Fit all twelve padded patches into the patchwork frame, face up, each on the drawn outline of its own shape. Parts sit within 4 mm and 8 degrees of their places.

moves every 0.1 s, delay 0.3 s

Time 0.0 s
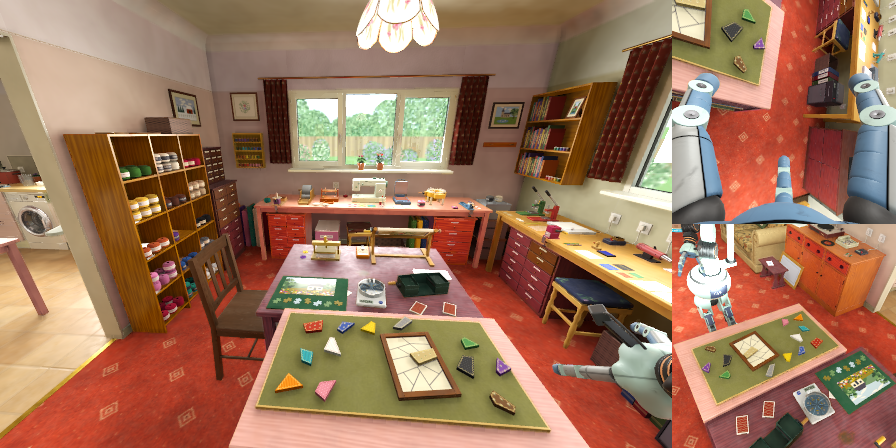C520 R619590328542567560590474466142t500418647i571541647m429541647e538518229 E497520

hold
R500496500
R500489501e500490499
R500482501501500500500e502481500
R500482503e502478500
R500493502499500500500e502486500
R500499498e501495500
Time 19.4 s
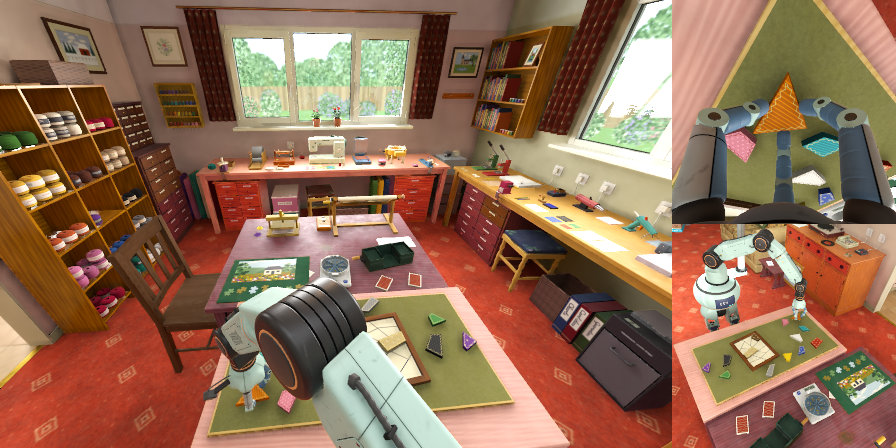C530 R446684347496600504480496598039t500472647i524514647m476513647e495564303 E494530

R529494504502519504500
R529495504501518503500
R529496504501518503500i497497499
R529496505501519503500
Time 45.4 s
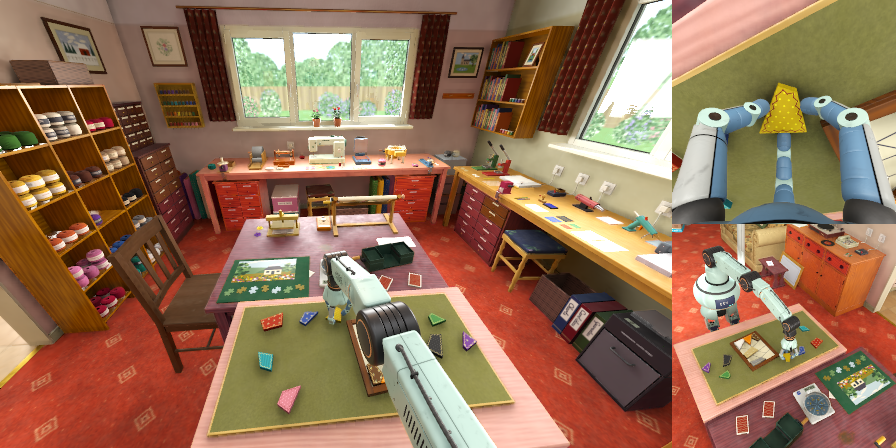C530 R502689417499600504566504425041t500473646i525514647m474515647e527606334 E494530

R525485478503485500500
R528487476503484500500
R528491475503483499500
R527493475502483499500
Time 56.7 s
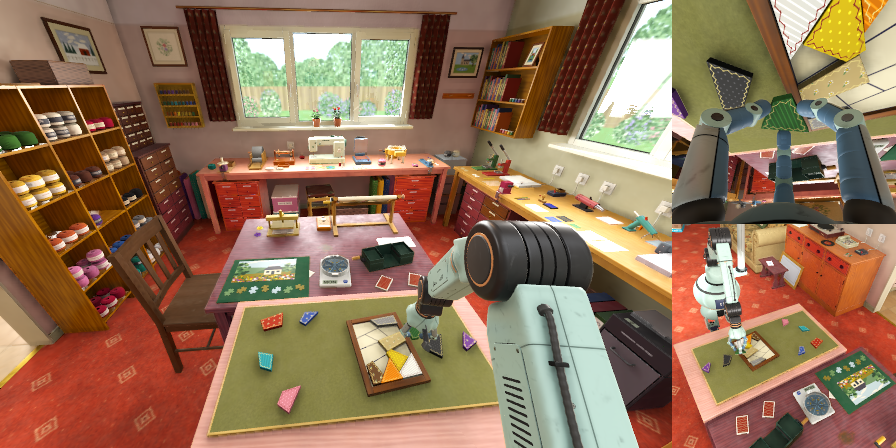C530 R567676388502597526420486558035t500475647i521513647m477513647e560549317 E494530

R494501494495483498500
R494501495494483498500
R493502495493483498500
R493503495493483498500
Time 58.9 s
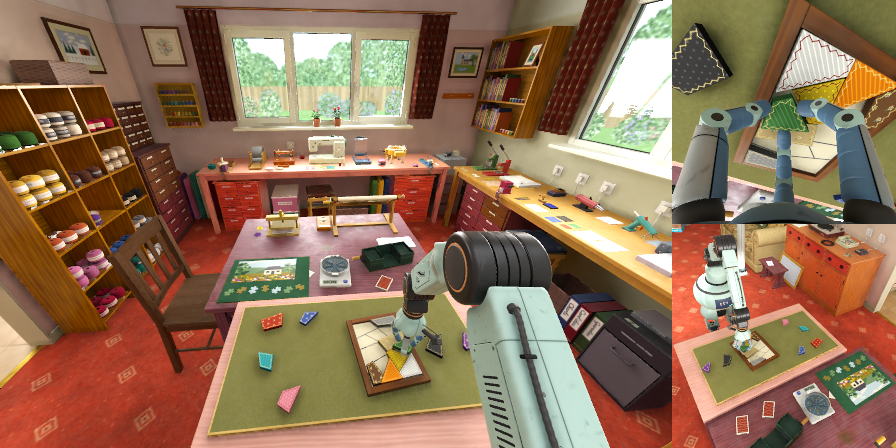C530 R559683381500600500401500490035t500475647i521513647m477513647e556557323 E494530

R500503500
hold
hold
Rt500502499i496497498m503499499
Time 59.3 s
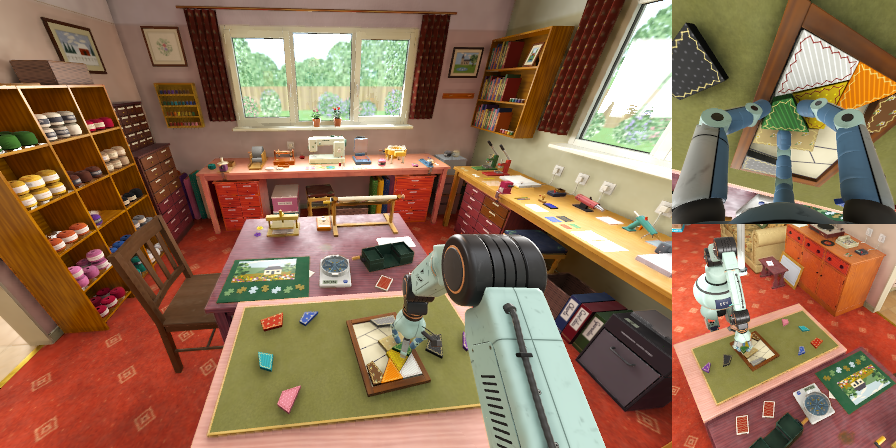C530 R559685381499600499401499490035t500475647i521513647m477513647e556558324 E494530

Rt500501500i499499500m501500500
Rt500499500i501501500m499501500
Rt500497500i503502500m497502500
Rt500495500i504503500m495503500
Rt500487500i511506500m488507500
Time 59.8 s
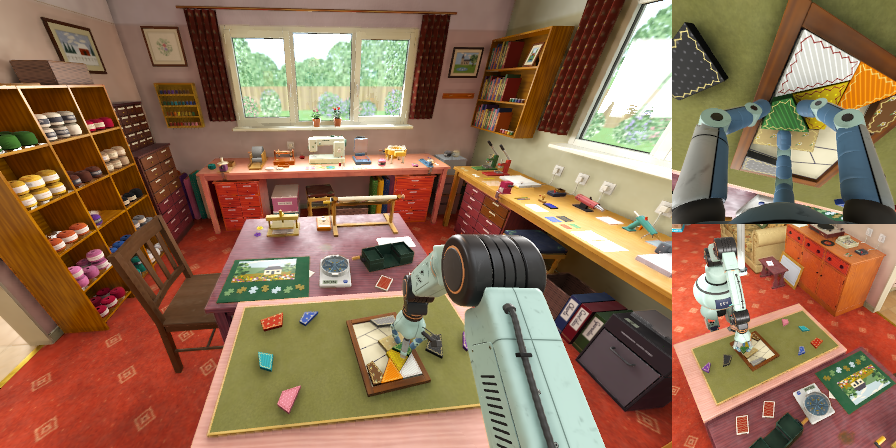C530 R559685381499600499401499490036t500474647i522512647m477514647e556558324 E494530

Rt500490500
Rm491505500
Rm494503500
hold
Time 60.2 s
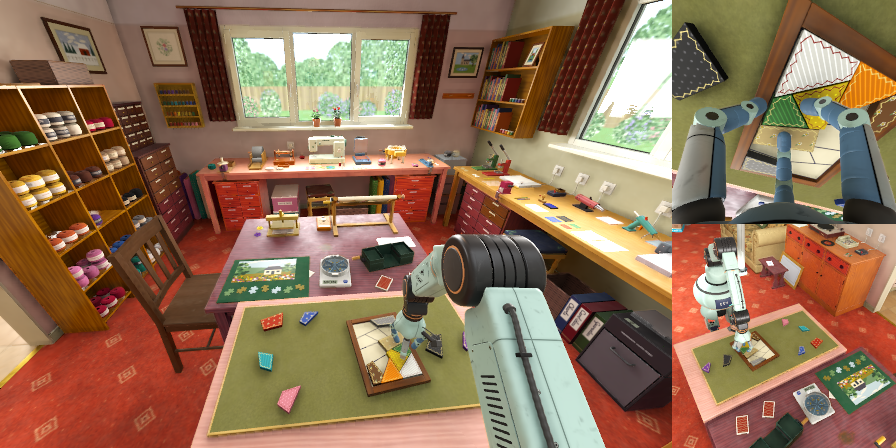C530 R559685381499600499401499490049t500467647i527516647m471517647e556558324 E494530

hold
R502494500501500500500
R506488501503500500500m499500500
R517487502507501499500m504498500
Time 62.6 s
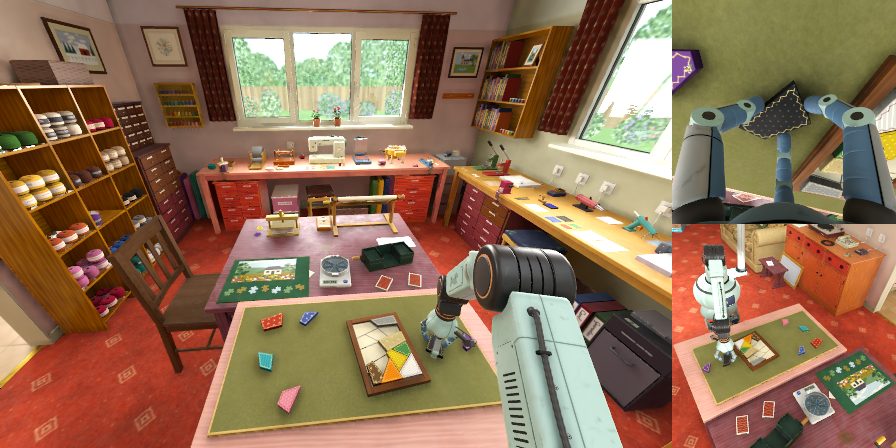C530 R586689385500600501400500495050t500467647i529517647m471517647e571565326 E494530

R496492500501501500500
R492485501504503499500m504497499
R484483504509506499500
R476485505513509499500
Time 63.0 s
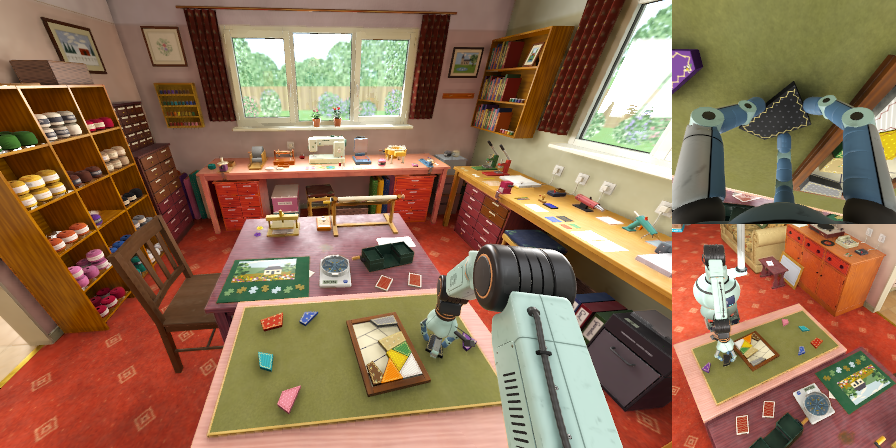C530 R585689385500600501400500495049t500468646i528517646m472517646e571565326 E494530

R471487507514511500500
R467489508514512502500
R463491510512513504500
R459491511509515506500
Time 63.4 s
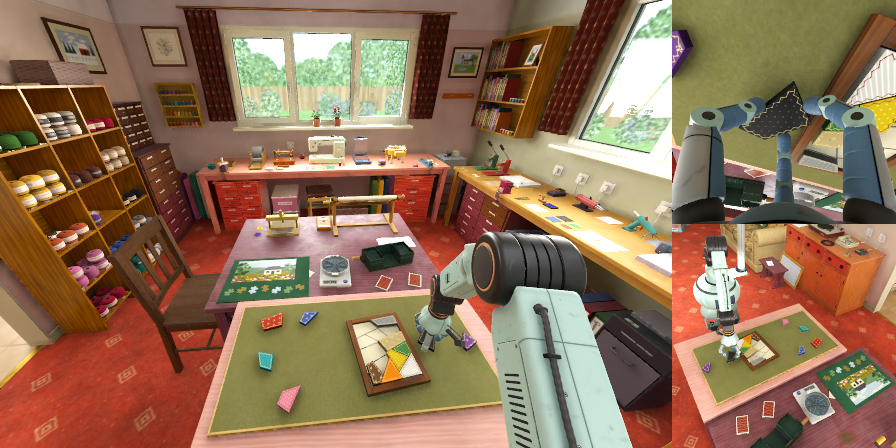C530 R577682387502599516400501506049t500468646i528517646m472517646e566557322 E494530

R454492513505516507500
R453494513501516508500
R454496513497517508500
R456497514494516507500
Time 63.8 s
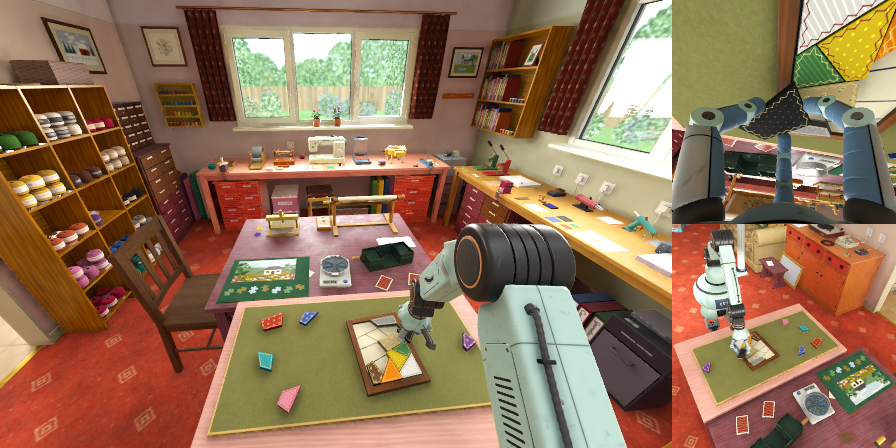C530 R560678392501595531404492527049t500468646i528517646m472516646e558551319 E494530

R459499513490515505500
R464502511487513504500
R469504511486511502500
R473507510486510500500
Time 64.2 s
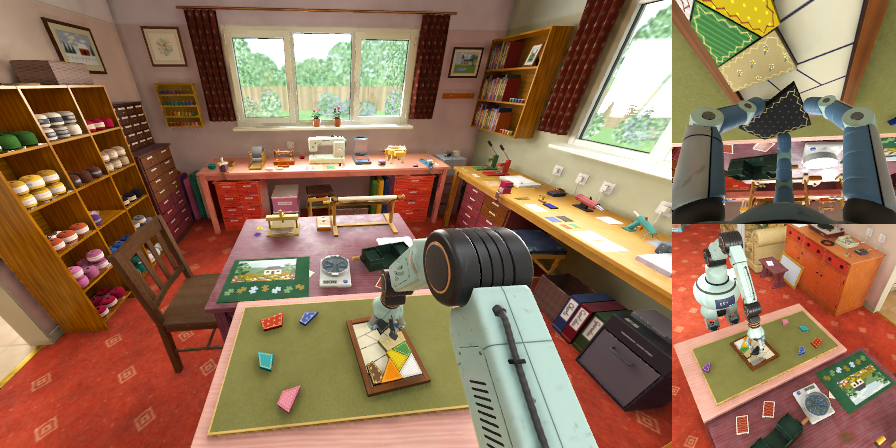C530 R540676398498597525415485550049t500468646i528517646m472516646e548554321 E494530

R481511506489507499500
R489514503493504499500
R496511502496502500500
R499506501
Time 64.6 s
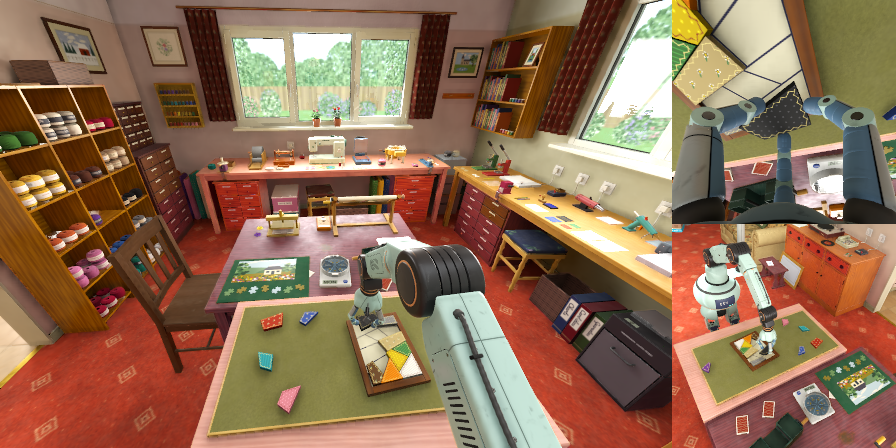C530 R527678401499600505425496565049t500468646i528517646m472516646e541566327 E494530

R500502500
hold
hold
hold
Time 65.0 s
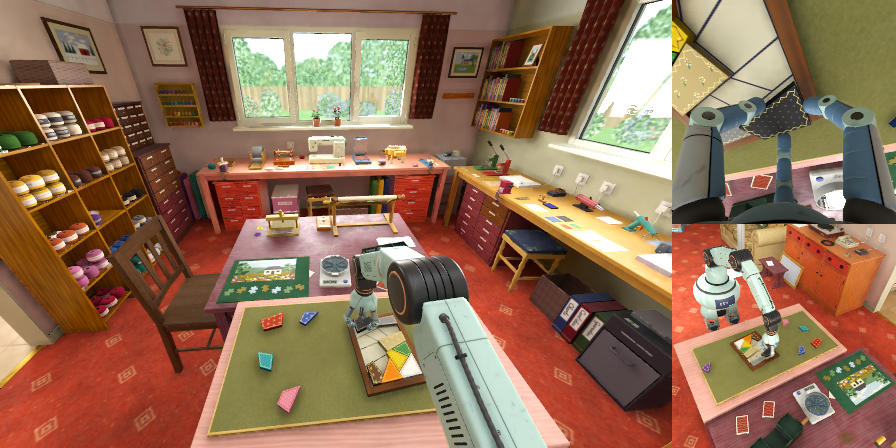C530 R525682402500600499426500568049t500468646i528517646m472516646e539574330 E494530

R501502500502500500500
R501504500503501499500
R500506499
R499507500501500500500
R500508501
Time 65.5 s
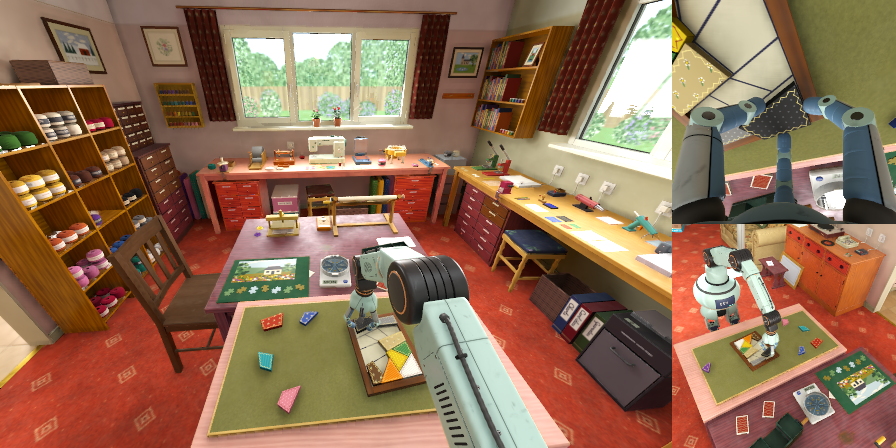C530 R525683402500600501426499568049t500468646i528517646m472516646e539573330 E494530

R500507501
R500505501
hold
hold
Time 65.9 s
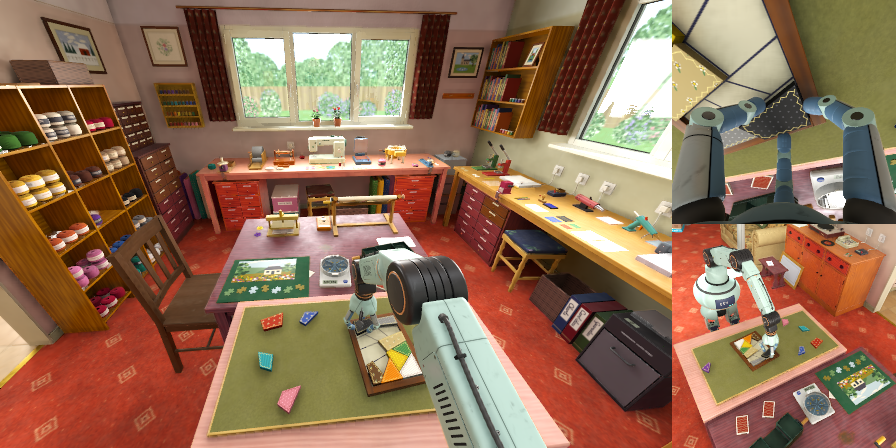C530 R525685402500600503427498568049t500468646i528517646m472516646e538574330 E494530

hold
Rt500502500i499499500m502498500
Rt500501500i499500500m501500500
Rt500498500i502501500m498501500
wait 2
Rt500499500
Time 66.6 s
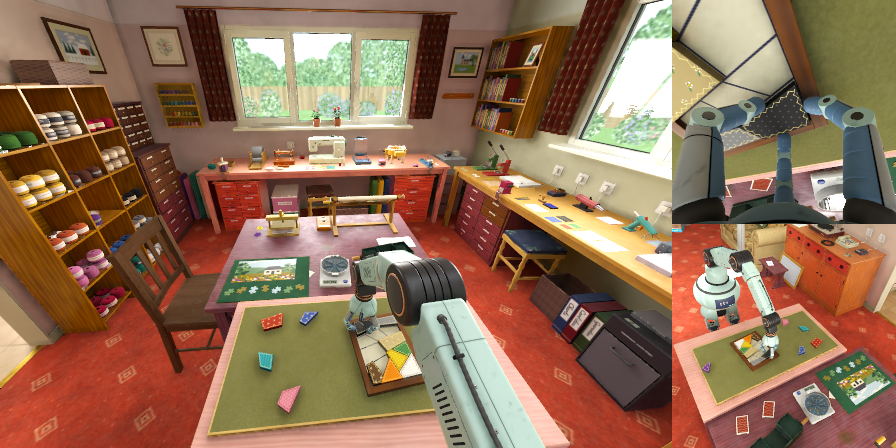C530 R525687402500600503427498568050t500467647i528517646m472517647e538575331 E494530

R502497499501499500500t500499500m499500500
R506490499502497500500t500499500
R513487498504494500500t500499500i501500500
R521489496508490500500
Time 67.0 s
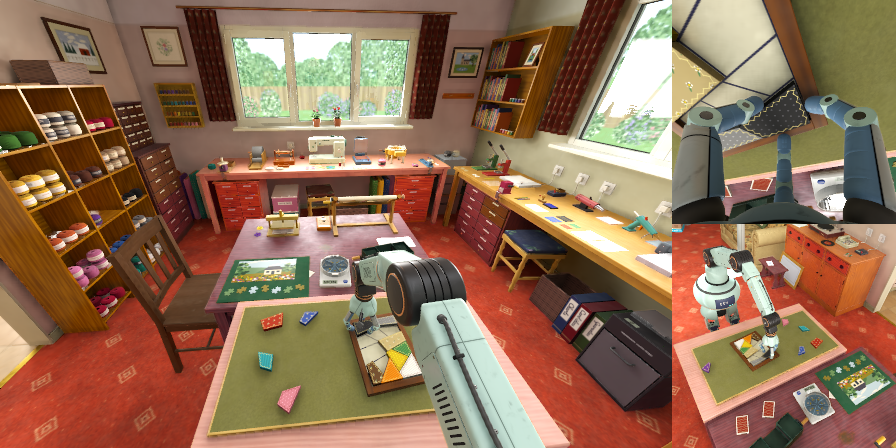C530 R525687402500600503427498568053t500466647i530518646m470518647e538575331 E494530

R527492495510487500500
R530493494511486499500
R532495494511485497500
R532497495510485496500
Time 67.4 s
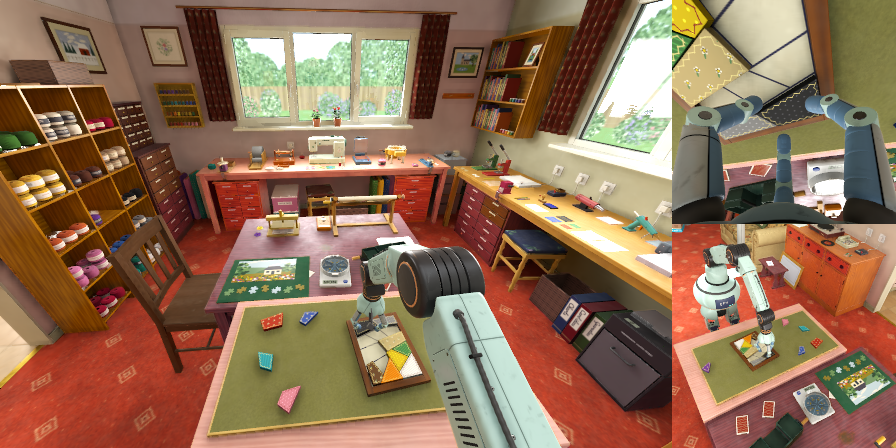C530 R532682401499599512419492558055t500465647i531518646m470518647e541567328 E494530

R533498495508485495500
R534498495507485494500
R534498495505485493500
R536499495504484492500
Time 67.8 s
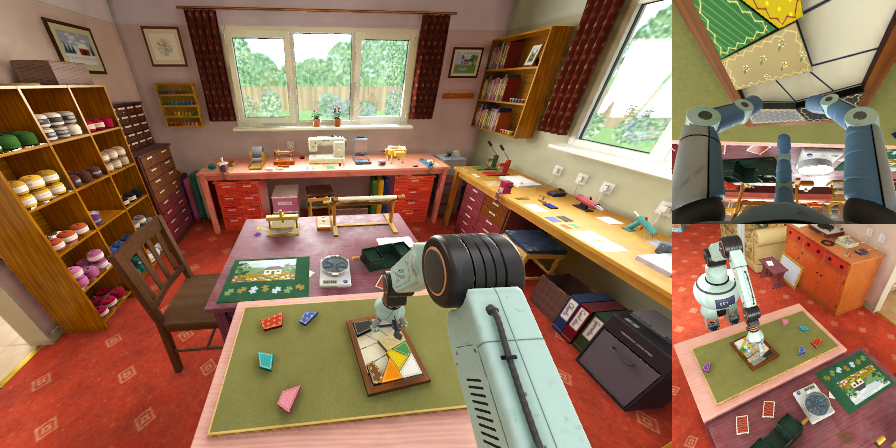C530 R546680399499596528408488537055t500464647i531518646m469518647e549558323 E494530

R536500495502484491500
R537500495500483491500
R536500495499484491500
R537500495499484491500
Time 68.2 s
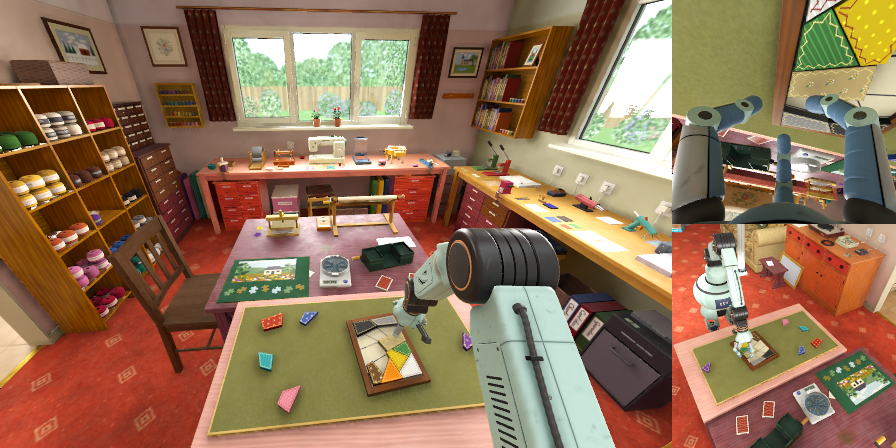C530 R562679397502594535401497513055t500464647i531518646m469518647e556554321 E494530

R537501495498484492500
R537502495497484492500
R536502496495484493500
R535503496493484494500
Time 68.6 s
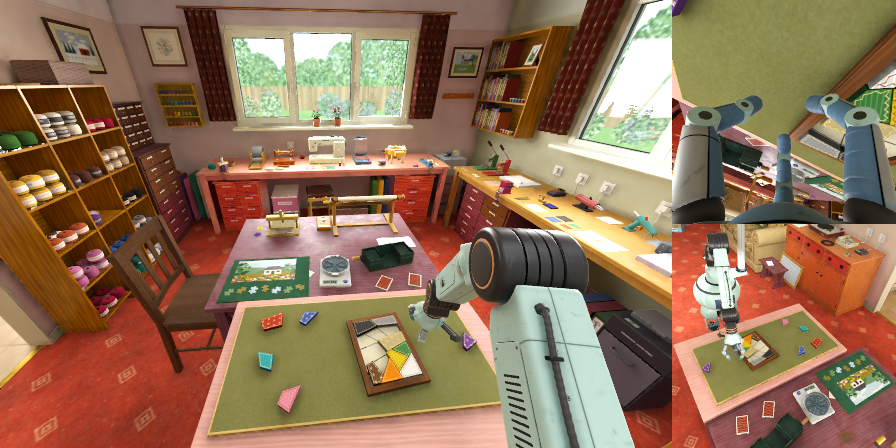C530 R578679395506594535401510488055t500464647i531518646m469518647e564554320 E494530

R534504496492484495500
R534504497491485496500
R532504497489486498500
R531505497488486499500
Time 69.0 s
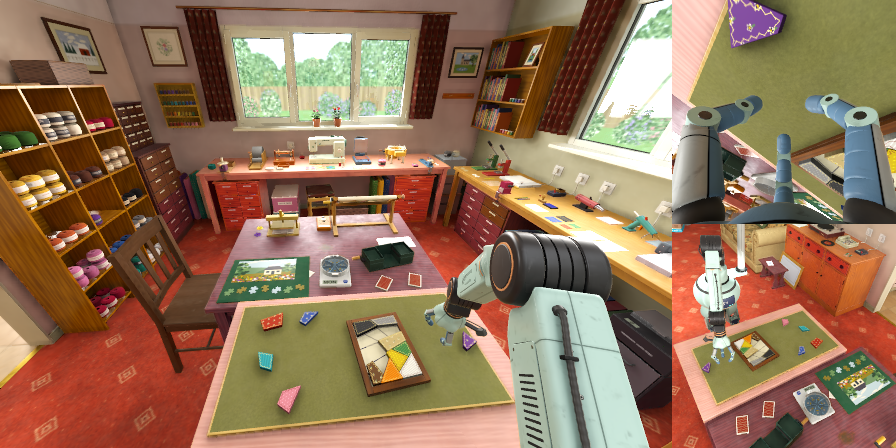C530 R594681393507596528409517463055t500464647i531518646m469518647e572556320 E494530

R529507497489486500500
R528508497489487502500
R523511498490489503500
R514514499493493502500
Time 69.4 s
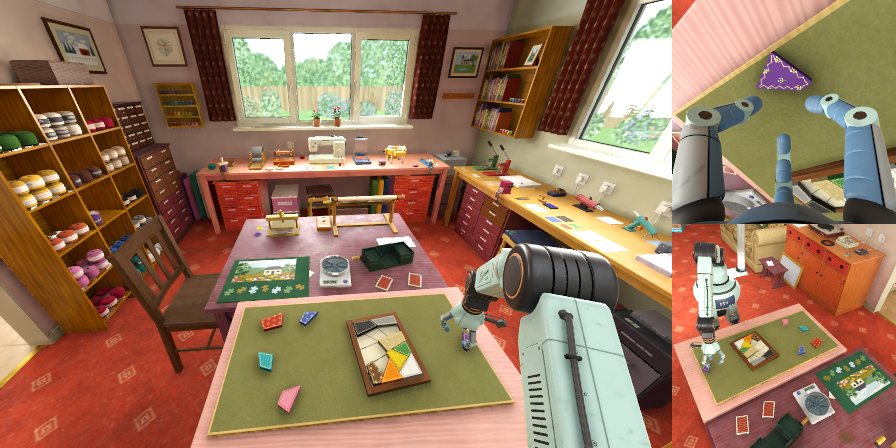C530 R608683391505599513420512441055t500464647i531518646m469518647e580563322 E494530

R508513499496496501500
R503508500
R500504500
hold
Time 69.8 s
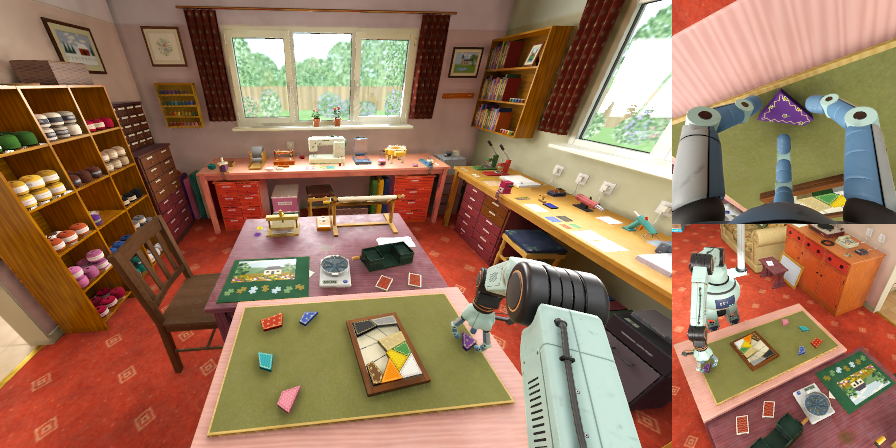C530 R617688390500600500429500429055t500464647i531518646m469518647e587574325 E494530

hold
hold
Rt500512500i490495500m510494500
hold
Rt500511500i490494500m510494500
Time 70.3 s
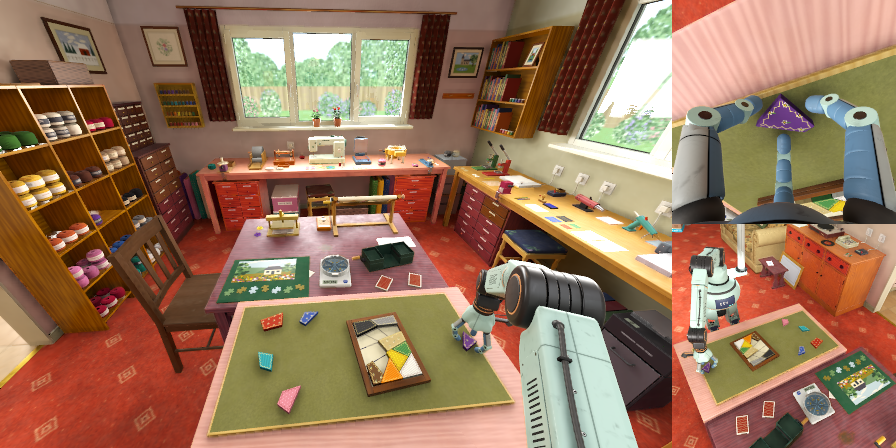C530 R617689390500600500430500429055t500464647i531518646m469518647e588577326 E494530

Ri496497500m505497500
Rt500501500i500499500m502499500
Rt500504498i496498498m505497497
R499497500501502500500
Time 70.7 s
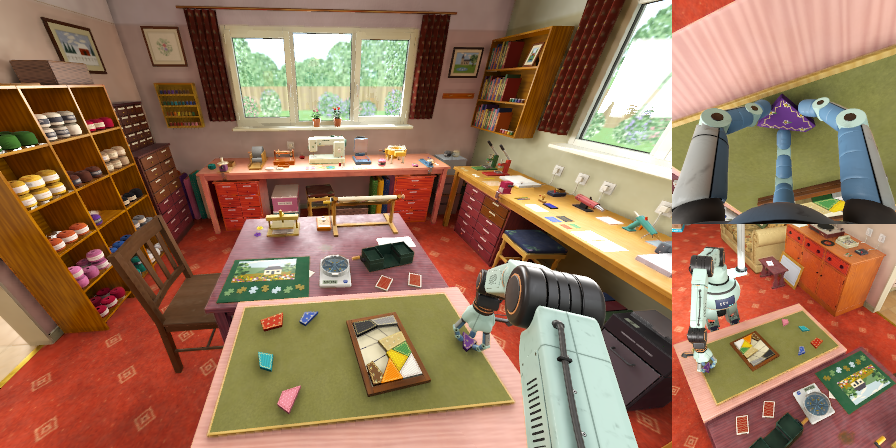C530 R617689390500600500430500429035t500475647i522513646m478513647e588577326 E494530

R496491500501504499500
R492487498502508499500
R488489496504513499500
R486491496505516499500
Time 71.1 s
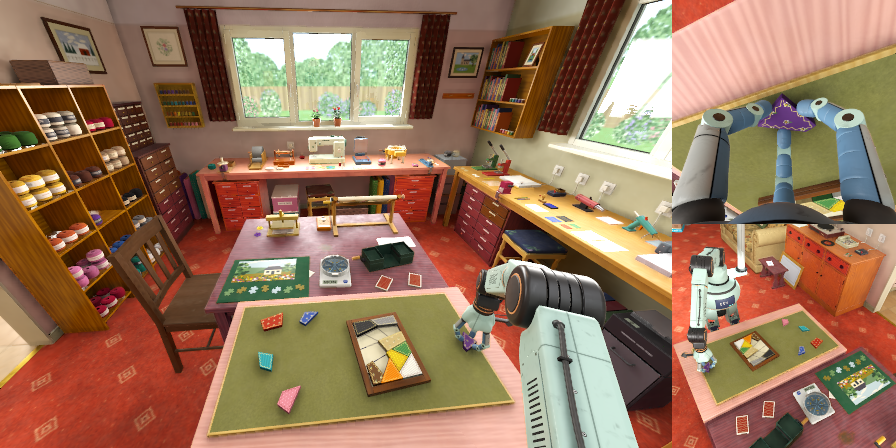C530 R617689390500600501429500430033t500476647i522513646m479513647e588576326 E494530

R485493496506517499500
R484494496506518499500
R484494496505518500500
R484495495505518501500
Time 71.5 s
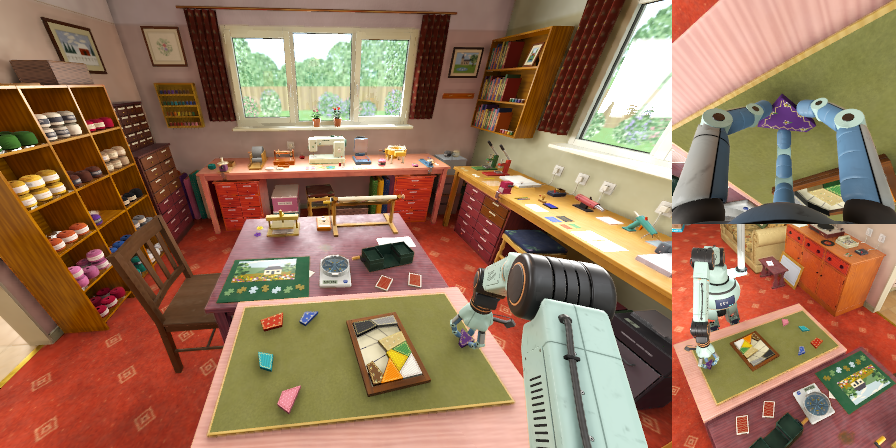C530 R612684389502600506418505443033t500476647i522513646m479513646e584568324 E494530

R485496495506518502500
R484496496506518502500
R484496496505517502500
R484497495504517503500
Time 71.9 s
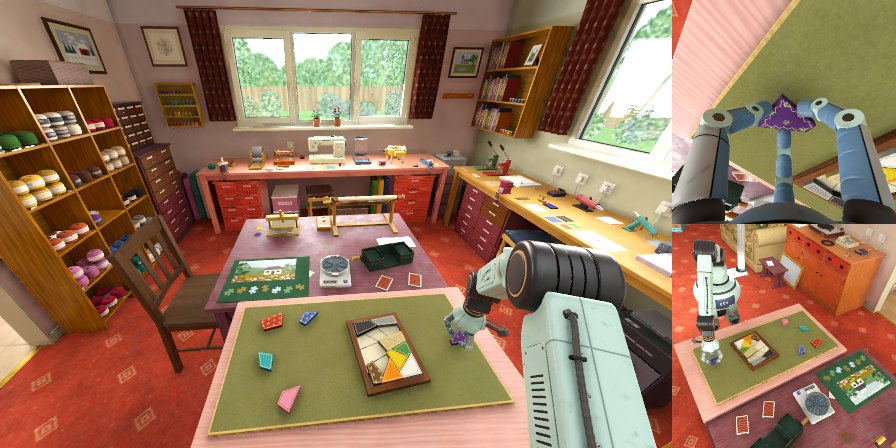C530 R605682387505599513406509469033t500476647i522513646m479513646e580560321 E494530

R484497496504518504500
R484497496504518504500
R484497496504518504500
R484498495504517504500
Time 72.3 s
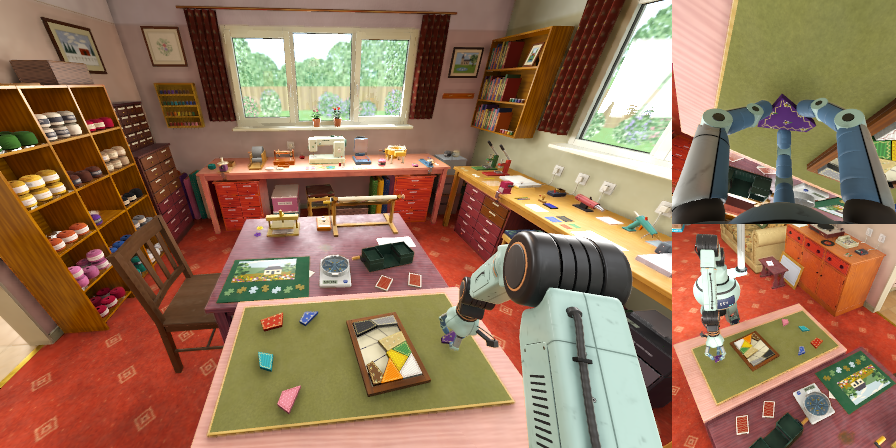C530 R598680385506598520400507496033t500476647i522513646m479513646e575554318 E494530

R484498495504517505500
R484497496503518505500m504497499
R484498496502518505500
R484498496502517506500
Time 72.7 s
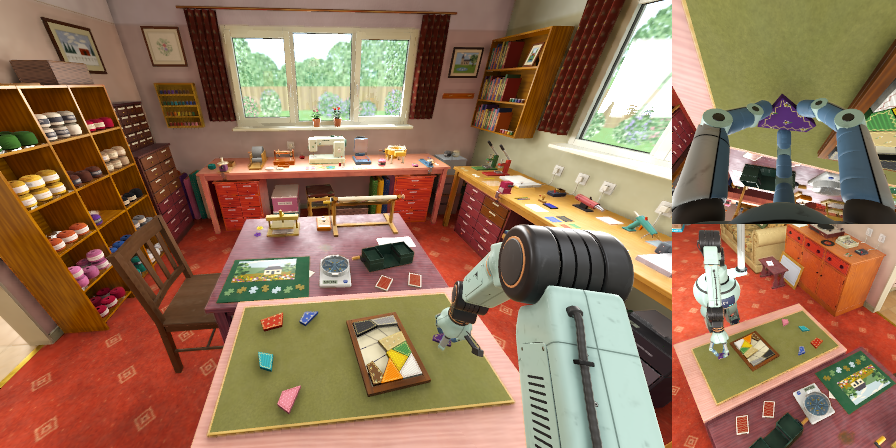C530 R591679384507597525403501523033t500476647i522513646m479513646e572551317 E494530

R484498496501517506500
R483498496501518506500
R483499496501518506500
R484499496501518506500
